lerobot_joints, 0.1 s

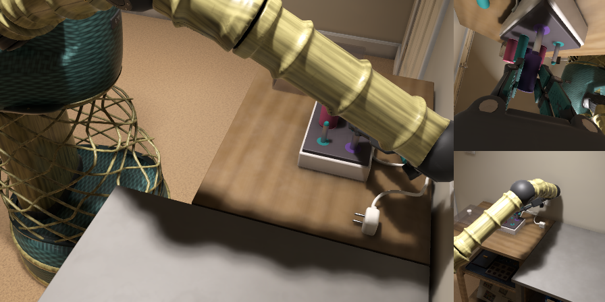R joints 126 30 13 69 24 -96 -127, 806 -310 144, -36 83 -43, -92 -40 0, 30. Torso joints 476. Camera 685 -1052 700, -13 72 -68, 98 20 2
{"j1.pos": 125.6, "j2.pos": 30.4, "j3.pos": 12.6, "j4.pos": 69.1, "j5.pos": 23.6, "j6.pos": -95.6, "j7.pos": -127.1, "grip.pos": 27, "t1.pos": 475.9}

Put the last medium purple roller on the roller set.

{"j1.pos": 124.9, "j2.pos": 30.7, "j3.pos": 12.9, "j4.pos": 69.3, "j5.pos": 23.6, "j6.pos": -95.1, "j7.pos": -128.0, "grip.pos": 20, "t1.pos": 475.9}
